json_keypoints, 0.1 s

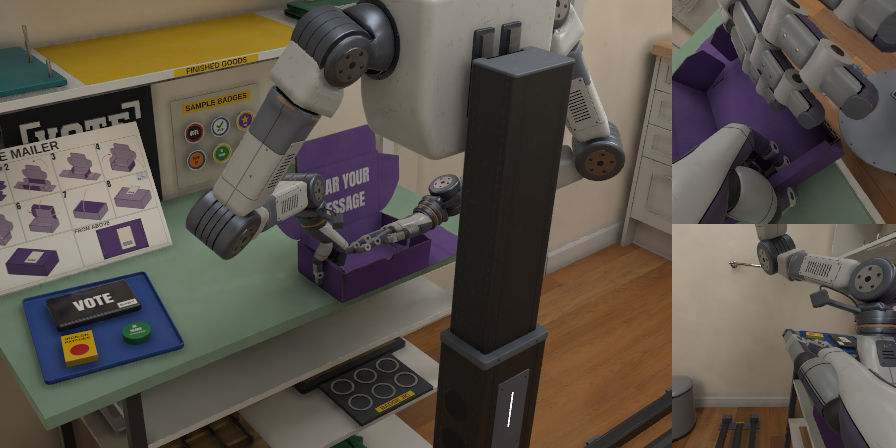R 162 -5 907, -43 53 -73, 36 84 40, 28, tips 56 104 74, 26 141 101, 5 153 102, -18 145 97, -41 120 88. L 309 72 841, -1 32 -95, -2 95 32, 5, tips 16 -38 123, 21 -57 125, 4 -59 124, -12 -57 121, -28 -57 109. Base. Camera -900 934 1766, 71 -53 -47, -59 -80 0
{"right": {"points": [213.6, -68.4, 994.7, 152.9, -25.0, 897.7, 170.1, 15.6, 917.0], "thumb": [55.9, 103.7, 74.1], "index": [26.1, 140.7, 100.5], "middle": [4.7, 152.9, 101.9], "ring": [-17.7, 145.1, 97.2], "little": [-41.4, 120.4, 87.8]}, "left": {"points": [309.5, 34.4, 955.1, 308.3, 84.2, 845.2, 308.9, 60.3, 837.2], "thumb": [15.6, -37.8, 122.9], "index": [20.8, -57.4, 124.6], "middle": [3.7, -58.5, 124.0], "ring": [-12.3, -57.3, 120.7], "little": [-28.0, -56.8, 108.9]}, "base": [0.0, 0.0, 0.000]}

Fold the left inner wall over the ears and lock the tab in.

{"right": {"points": [198.1, -123.5, 994.5, 152.9, -79.7, 889.6, 170.6, -40.5, 908.9], "thumb": [56.6, 104.1, 74.3], "index": [27.1, 143.7, 96.5], "middle": [4.6, 152.5, 102.5], "ring": [-17.7, 145.1, 97.0], "little": [-39.8, 123.0, 85.0]}, "left": {"points": [306.8, 43.2, 952.7, 305.4, 91.7, 842.5, 305.9, 72.8, 836.0], "thumb": [19.5, -67.9, 107.7], "index": [20.0, -40.5, 116.9], "middle": [4.0, -53.6, 122.0], "ring": [-11.9, -53.6, 119.0], "little": [-28.1, -56.9, 108.9]}}
